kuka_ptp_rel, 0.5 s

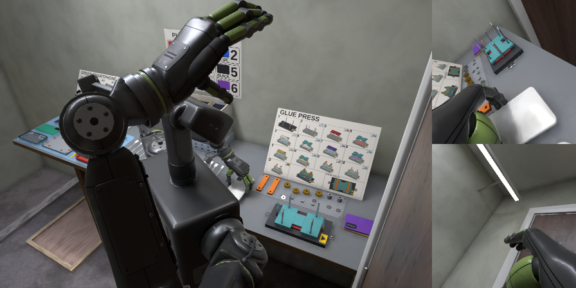R joints 52 139 51 92 -55 73 -139, 55 -197 771, 91 15 -39, 39 4 92, 96, tips 15 -12 123, 21 106 124, 4 106 125, -13 107 122, -28 104 102. L joints 93 84 -119 120 100 -34 -36, 354 280 31, 0 -1 -100, -50 86 -1, 70, tips 15 -3 125, 24 -88 126, 6 -88 125, -10 -43 56, -22 -42 51. Torso joints 449. Base. Camera -182 -570 920, 38 74 -55, 87 -48 -4

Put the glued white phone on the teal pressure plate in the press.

R: PTP_REL {A1 -0.07, A2 -0.08, A3 -0.08, A4 0.13, A5 -0.07, A6 -0.11, A7 0.03}
L: PTP_REL {A1 10.53, A2 -4.21, A3 2.95, A4 1.42, A5 8.07, A6 -12.36, A7 -1.98}
L: GRIP(54.8)
